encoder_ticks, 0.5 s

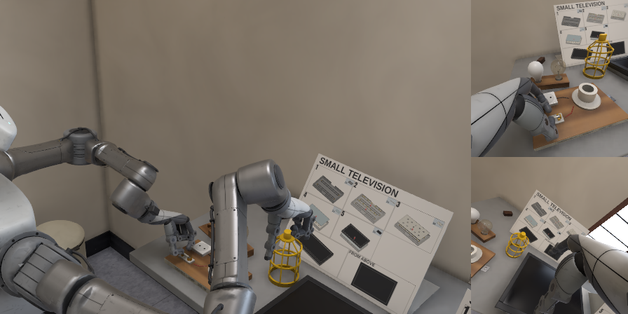R joints 34 87 -3 124 80 -87 44, 550 -434 261, 0 0 -100, 100 0 0, 104, tips 9 -10 133, 26 112 135, 7 113 135, -11 43 71. L joints 74 33 -66 115 -139 82 -68, 532 -92 44, 4 -46 -89, -99 -13 3, 2, tips 18 -37 121, 19 -63 123, 7 -49 70, -11 -46 62. Torso joints 642. Camera -245 -1097 1010, 61 64 -46, 74 -67 4
2435,3038,2010,3462,2963,1053,2549,104,9,-10,133,26,112,135,7,113,135,-11,43,71,2886,2422,1300,3361,466,2976,1274,2,18,-37,121,19,-63,123,7,-49,70,-11,-46,62,642

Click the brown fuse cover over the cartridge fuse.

2435,3038,2009,3463,2962,1053,2550,104,9,-10,133,26,112,135,7,113,135,-11,43,71,2942,2468,1355,3381,561,3003,1253,4,18,-36,122,19,-65,123,7,-47,79,-11,-44,70,643
